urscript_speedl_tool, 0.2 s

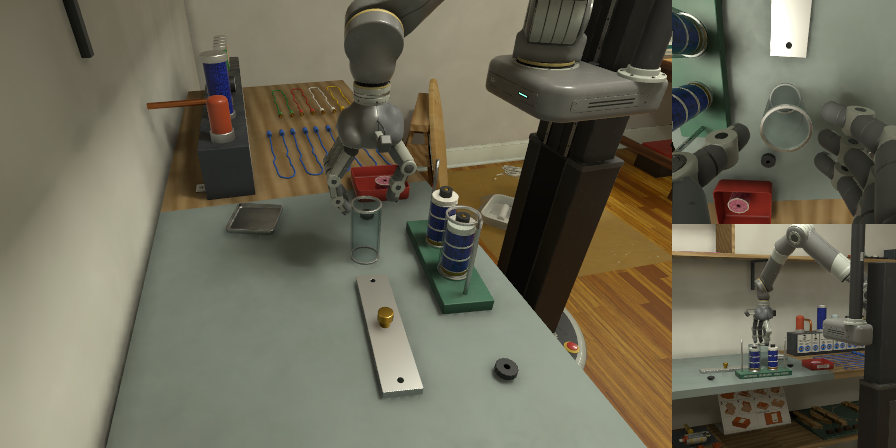R 54 399 692, 0 100 0, -99 0 -12, 70, tips 0 -48 176, 30 45 178, 0 46 178, -30 46 178. Base. Camera 548, -1 56 83, 100 1 0

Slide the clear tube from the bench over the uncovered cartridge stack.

speedl(in_tool([0.006, 0.001, 0.152, 0.00, 0.00, 0.00]), a=5)
rq_move(137)
set_thumb([0.000, 0.000, 0.000])
set_index([0.000, 0.000, 0.000])
set_middle([0.000, 0.000, 0.000])
set_ring([0.000, 0.000, 0.000])
set_base([0.000, 0.000, 0.00])
